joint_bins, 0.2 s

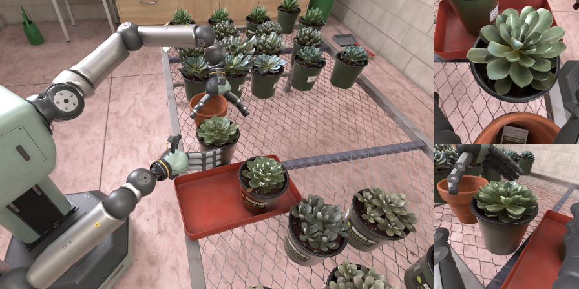R joints 64 -9 -66 82 -31 -13 143, 473 414 164, 10 97 -20, 99 -7 16, 126, tips 0 -90 137, 23 88 138, 0 88 138, -23 88 138. L joints 34 106 -30 82 -67 54 131, 454 575 162, 48 -56 -67, -76 -65 1, 126, tips 0 100 127, 23 -99 131, 0 -100 131, -23 -99 131. Torso joints 377. Camera 816 -37 801, -35 57 -74, 84 55 3

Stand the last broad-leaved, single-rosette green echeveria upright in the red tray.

133 119 125 114 121 126 141 255 128 136 131 128 125 128 128 127 128 128 126 128 124 127 127 129 129 130 122 255 128 127 130 128 131 129 128 130 130 128 130 129 128
